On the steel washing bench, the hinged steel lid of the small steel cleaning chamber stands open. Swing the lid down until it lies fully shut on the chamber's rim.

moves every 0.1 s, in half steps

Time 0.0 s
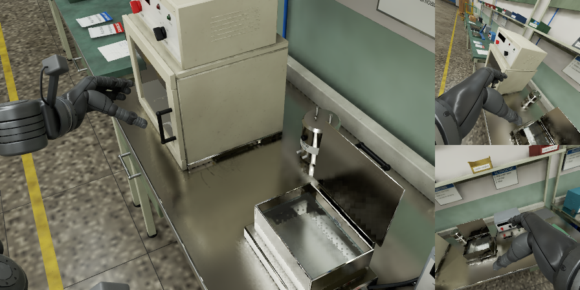C541 R506602299510564576599492494096t515488623i521606624m504606625r487607622l472604602e522600207 L456611410579551533535506407096t515512623i521394624m504394625r487393622l472396602e357615393

R503500500 L503498500
hold
L506500505497502500500
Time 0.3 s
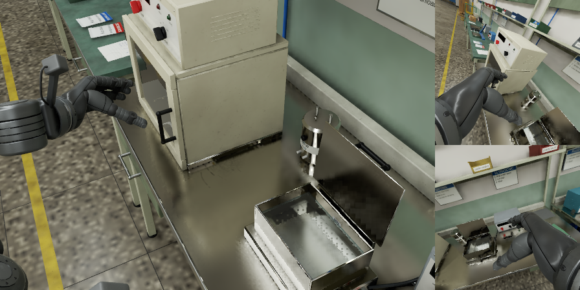C541 R506602299510564576599492494096t515488623i521606624m504606625r487607622l472604602e522600208 L456611410580551533535505407096t515512623i521394624m504394625r487393622l472396602e357615393

L513502513497506500500
L520504523494510501500
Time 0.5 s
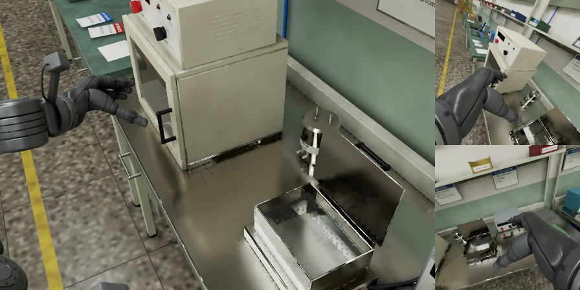C541 R506602299510564576599492494096t515488623i521606624m504606625r487607622l472604602e522600208 L457611411580551531534504406096t515512623i521394624m504394625r487393622l472396602e358616394

L528508532493512499500
L535512540491516498500
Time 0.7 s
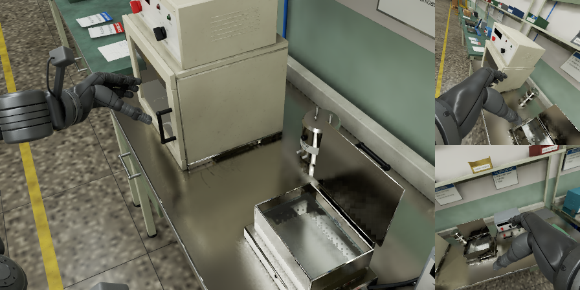C541 R506602299510564576599492494096t515488623i521606624m504606625r487607622l472604602e522600208 L459612414581552526530502404096t515512623i521394624m504394625r487393622l472396602e359620396

L545516546491522498500e528558535
L559520549493526499500e539564541
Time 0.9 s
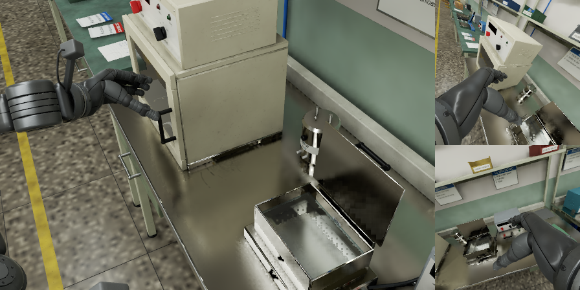C541 R506602299510564576599492494096t515488623i521606624m504606625r487607622l472604602e522600208 L463614418583552518522498403096t515512623i521394624m504394625r487393622l472396602e361625400

L574526551496530502500e557564544
L588532546500532503500e564560545
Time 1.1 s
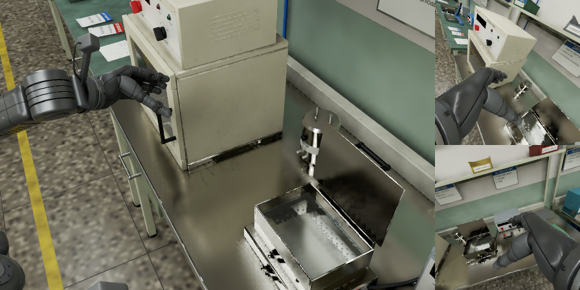C541 R506602300510564576599492494096t515488623i521606624m504606625r487607622l472604602e522600208 L470617423585553508512496401096t515512623i521394624m504394625r487393622l472396602e367632404

L603536540505534504500e579558542
L619538530511536506500e590550540
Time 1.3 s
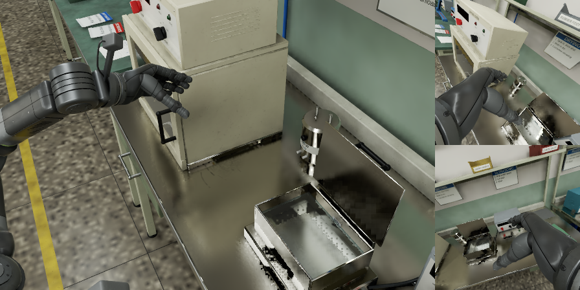C541 R506602300510564576599492494096t515488623i521606624m504606625r487607622l472604602e522600208 L480620428584554498499498400096t515512623i521394624m504394625r487393622l472396602e375638409

L636542518517540508500e600538535
L644538501524540511500e603524528
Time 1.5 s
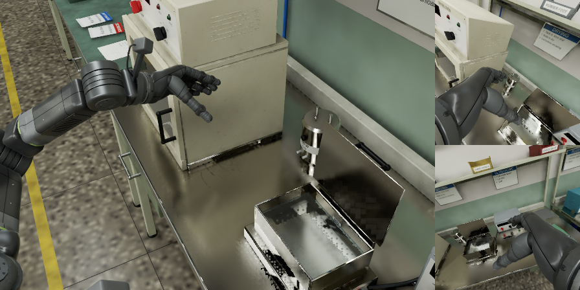C541 R506602300510564576599492494096t515488623i521606624m504606625r487607622l472604602e522600207 L494625430582557489485503401096t515512623i521394624m504394625r487393622l472396602e385643412

R502500497 L651534486531540512500e618514521
L653528473539540512500e617500513
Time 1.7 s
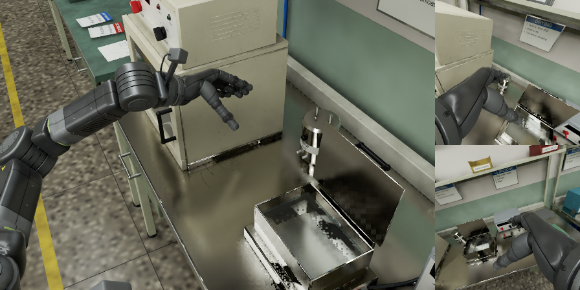C541 R506602300510564576599492494096t515488623i521606624m504606625r487607622l472604602e522600207 L509629428577562484470512405096t515512623i521394624m504394625r487393622l472396602e397644414

L648524461543538513500e612490504
L638516454549536513500e605480496
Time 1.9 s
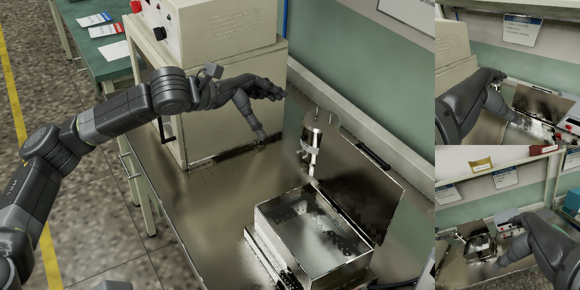C541 R506602300510564576599492494096t515488623i521606624m504606625r487607622l472604602e522600207 L524632425571568483456523413096t515512623i521394624m504394625r487393622l472396602e409643415

L626510449551534512500e601472491
L612504451553530511500e591464485
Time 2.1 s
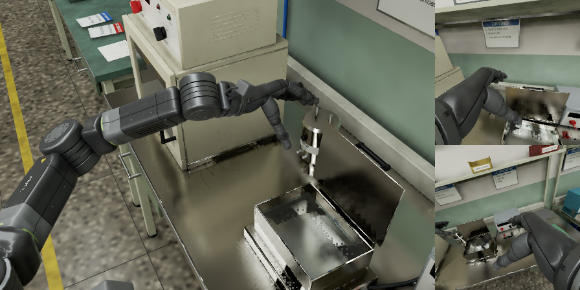C541 R507602300510564576599492493096t515488623i521606624m504606625r487607622l472604602e522600207 L538634420566574487444536425096t515512623i521394624m504394625r487393622l472396602e420640414

L598496453553526511500e582460480
L583488456549522508500e571458477
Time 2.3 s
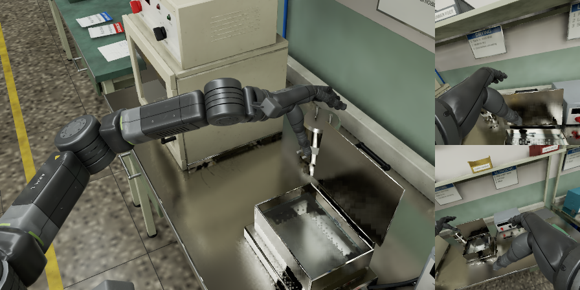C541 R507602300510564576599492494096t515488623i521606624m504606625r487607622l472604602e522600208 L548634415562578495436546439096t515512623i521394624m504394625r487393622l472396602e429636412

L565492462545518507500e557466479
Re501500498 L549488470538514504500e543470481
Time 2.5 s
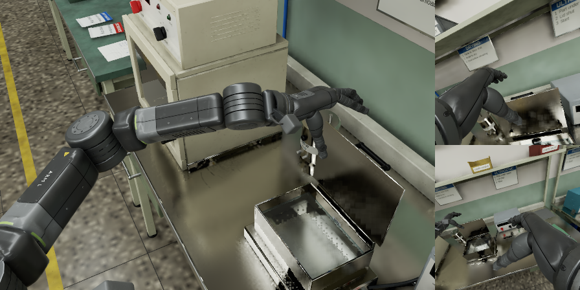C541 R507602300510564576599492494096t515488623i521606624m504606625r487607622l472604602e522600207 L556634412559580504431553452096t515512623i521394624m504394625r487393622l472396602e435632409

Re500506500 L536490477530510503500e532476485
L521490486519506502500e521482489
